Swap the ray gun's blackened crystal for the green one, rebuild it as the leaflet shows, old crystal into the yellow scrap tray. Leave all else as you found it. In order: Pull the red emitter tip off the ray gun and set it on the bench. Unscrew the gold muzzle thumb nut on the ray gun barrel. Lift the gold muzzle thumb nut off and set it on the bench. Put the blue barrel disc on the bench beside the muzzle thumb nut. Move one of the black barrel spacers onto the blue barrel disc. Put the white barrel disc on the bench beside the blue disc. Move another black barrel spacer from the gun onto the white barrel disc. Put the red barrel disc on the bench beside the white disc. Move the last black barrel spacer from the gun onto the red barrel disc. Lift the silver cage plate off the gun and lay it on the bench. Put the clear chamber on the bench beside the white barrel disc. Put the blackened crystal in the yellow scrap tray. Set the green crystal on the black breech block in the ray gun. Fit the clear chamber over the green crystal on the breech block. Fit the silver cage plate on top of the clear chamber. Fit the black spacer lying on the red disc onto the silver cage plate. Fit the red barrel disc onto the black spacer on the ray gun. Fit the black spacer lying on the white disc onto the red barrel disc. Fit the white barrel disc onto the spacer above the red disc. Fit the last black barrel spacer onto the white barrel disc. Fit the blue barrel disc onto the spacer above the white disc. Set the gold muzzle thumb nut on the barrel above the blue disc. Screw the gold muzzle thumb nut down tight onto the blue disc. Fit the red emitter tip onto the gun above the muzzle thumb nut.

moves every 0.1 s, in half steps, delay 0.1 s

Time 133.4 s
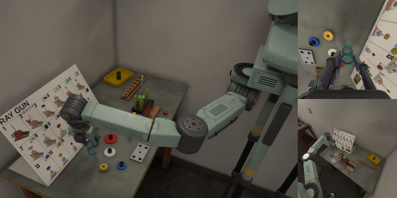C537 R451672410505596529402499519036e536627380

R532400537
R540408544
R545414548
R547414552
R547414552
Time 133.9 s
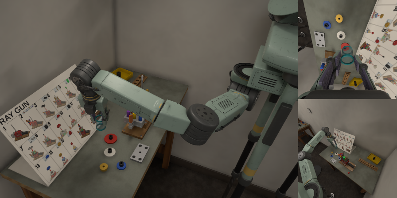C537 R461647422505596528402499519036e541615378

R545414552
R545416552
R545416552
R547416552e511448513
R549418556
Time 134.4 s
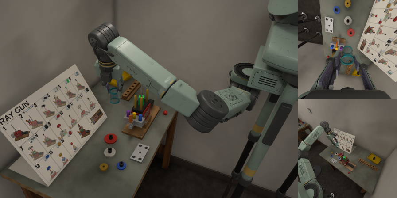C537 R474624436505596529402499519036e544602380

R552426559
R558442567
R565460572e505480508
R567480576e494500505
R563496572e492508503
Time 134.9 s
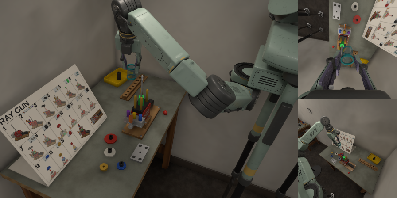C537 R490610454505596528402499519036e546595383

R545518552
R529536531
R511566513
R502592504
R500606498
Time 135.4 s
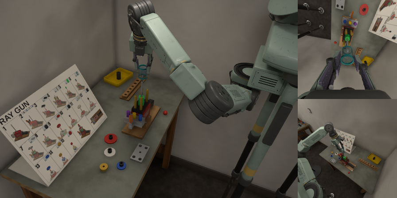C537 R497624462505596529402500519036e546601380

R500602498
R500576500
R500550500
R500522500
R500508498
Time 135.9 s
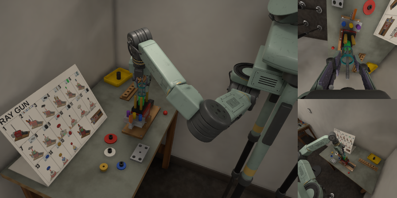C537 R497642462505596529402500519036e546611375

hold
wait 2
R500502500
R500504500
R500506500
R500506500
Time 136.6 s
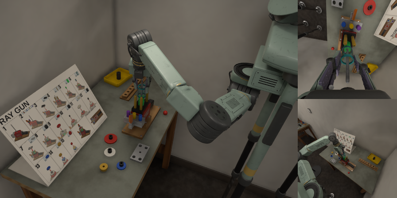C537 R497643462505596529402500519036e546611375

R500508500
R500510502
R500510502
R500510500
hold
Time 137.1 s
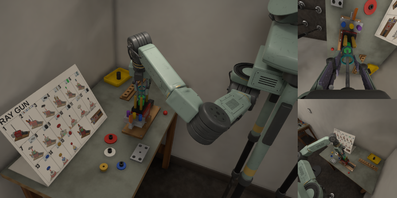C537 R497645462505596529402500519036e546613375

hold
hold
R500512500
R500528500
R500540500e503512494
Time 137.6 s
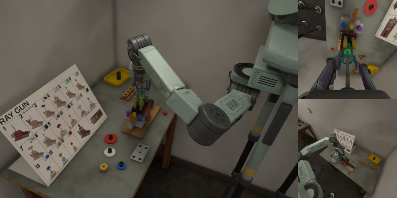C537 R497648462505596529402500519036e546614374

R500542500
R500532500
R500516500
hold
R500502500
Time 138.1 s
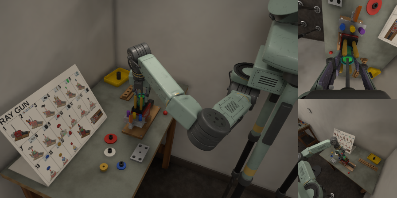C537 R497655462505596529402500519036e546617373

hold
hold
R500502500500500500510
R500502500500500500508
hold
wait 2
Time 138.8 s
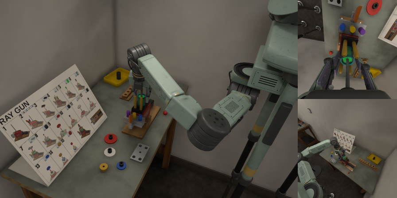C537 R497655462505596529402500519044e546617373

hold
R498484500
R498464500
R500436500
R502412500
R500398500
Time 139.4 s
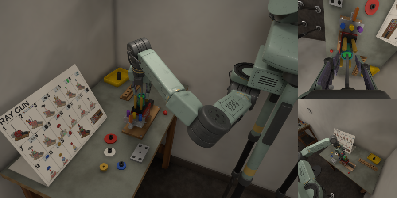C537 R497645462505596529402500519044e546611375

R500396500
R500408496
R501426486498502500503
R502456460496502500500
R502480434494504501506
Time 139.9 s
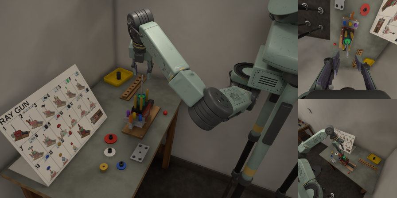C537 R497623461505596529402500519046e546601379

R504496409492506501500
R505510401490506503506e543510466
R503532403486508503500e555500465
R504554411482510504507e557496469
R503572423480512504500e546510472
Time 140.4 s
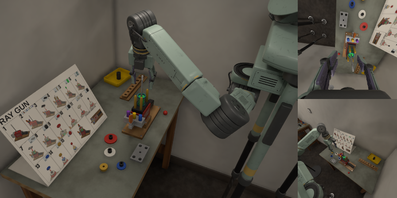C537 R498624436504598519403499525057e559602370

R503582429480514504507e538522472
R502586436480514506500e542506478
R501588446482512506500e541502482
R503594464488506505500
R500602482494502503500
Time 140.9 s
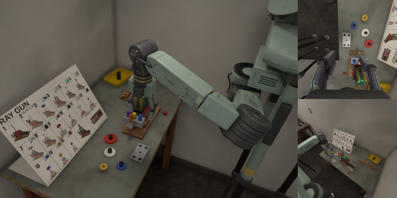C537 R499647419501600502407500536067e569607363

R499604494
R500604498
R500604500
R500600500498502500500
R500584500
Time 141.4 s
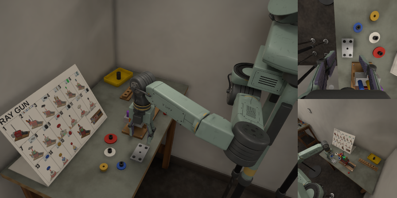C537 R499676417501600501407500537067e569620360

R502566502
R500538500
R500516500
R500504500
hold
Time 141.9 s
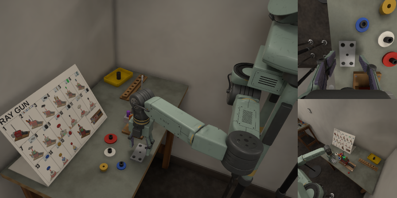C537 R499688417500600500407501538067e568625360

hold
R500508500
R500520500500500502496
R500528500
R500526500500500500492
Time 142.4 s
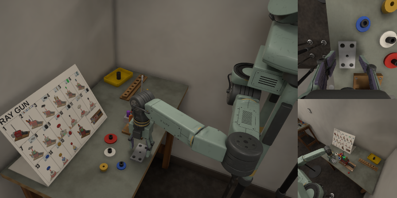C537 R499691417500600500407500538064e569626360

R500518500
R500510500
R500504500
hold
R500500500500500500487
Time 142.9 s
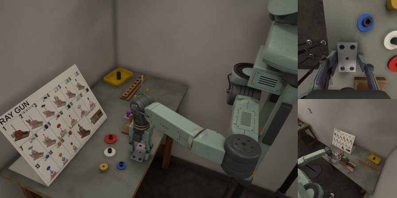C537 R499694417500600500407500538058e568628360

hold
hold
hold
hold
R500500500500500500493
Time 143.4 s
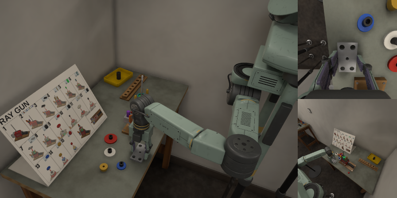C537 R499694417500600500407500538051e568628360

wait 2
R500484500
R500464500
R500434500
R500412500
R500398498
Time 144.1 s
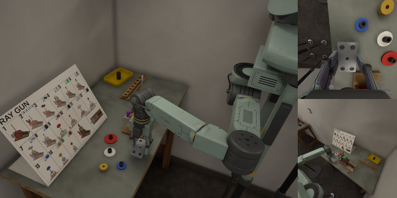C537 R499682417500600500407500538051e569621360

R500392500
R500396500
R500394502
R499394512
R498400526
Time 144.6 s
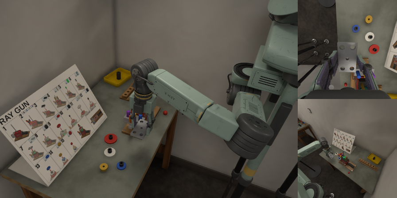C537 R499653418500600500407500538051e569608363

R498406544
R497414557
R496416563e457460538
R496416567e443480539
R497428573e434494542
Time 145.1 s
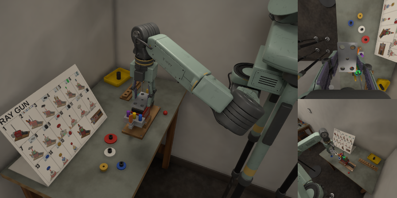C537 R499629433500600500407500538051e559597372

R498438583e432490549
R497460593e431490555
R495482599e437488558
R497498593
R497506575
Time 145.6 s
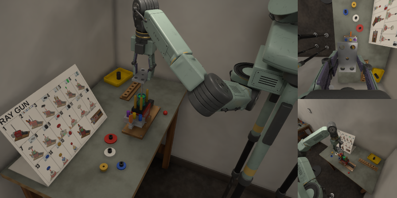C537 R498620457500600499407501538051e543593387

R498516548
R500522522
R501516506
hold
R500500500
